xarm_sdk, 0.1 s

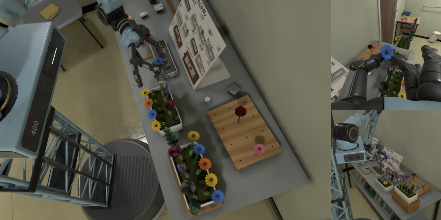R 406 285 345, 66 -69 -31, -73 -68 -3, 0, tips 0 -13 175, 30 100 174, 0 10 178, -30 100 174. Camera 568 -251 1094, -16 42 -90, 99 4 -16
arm.set_servo_cartesian([405.7, 285.3, 345.0, -174.0, -72.0, -52.8])
arm.set_gripper_position(1)
arm.move_thumb(0.0, -13.2, 175.2)
arm.move_index(30.3, 100.5, 173.8)
arm.move_middle(0.0, 10.3, 177.6)
arm.move_ring(-30.3, 99.8, 173.9)

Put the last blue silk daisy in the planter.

arm.set_servo_cartesian([355.7, 312.1, 329.2, -171.5, -74.4, -52.7])
arm.set_gripper_position(0)
arm.move_thumb(0.0, -10.1, 174.0)
arm.move_index(30.3, 100.2, 174.0)
arm.move_middle(0.0, 4.9, 175.4)
arm.move_ring(-30.3, 99.7, 174.0)
